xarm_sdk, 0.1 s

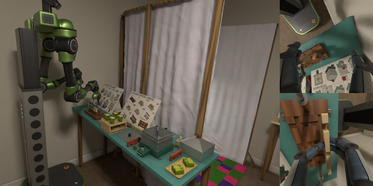R 407 35 897, -26 1 -97, -97 0 26, 6, tips 0 -12 145, 12 12 146, -12 12 146. L 352 253 1003, 0 0 -100, 57 82 0, 126, tips 0 75 145, 12 -74 147, -12 -74 147. Base. Camera -300 -1420 1436, 65 72 -23, 75 -66 6
right.set_servo_cartesian([407.3, 35.4, 896.7, 164.9, 0.6, -90.0])
right.set_gripper_position(42)
right.move_thumb(0.0, -11.6, 144.6)
right.move_index(11.5, 11.8, 145.8)
right.move_middle(-11.5, 11.7, 145.9)
left.set_servo_cartesian([351.8, 253.5, 1003.2, 179.9, 0.2, 145.1])
left.set_gripper_position(850)
left.move_thumb(0.0, 75.2, 145.4)
left.move_index(11.5, -74.1, 146.5)
left.move_middle(-11.5, -74.1, 146.5)
base.move(0.0, 0.0, 0.0)

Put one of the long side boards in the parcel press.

right.set_servo_cartesian([406.8, 35.4, 870.9, 163.2, 1.1, -90.0])
right.set_gripper_position(0)
right.move_thumb(0.0, 7.9, 135.2)
right.move_index(11.5, -5.7, 137.9)
right.move_middle(-11.5, -5.9, 138.0)
left.set_servo_cartesian([351.6, 253.5, 1003.2, 180.0, 0.2, 145.1])
base.move(0.1, 0.1, 0.0)
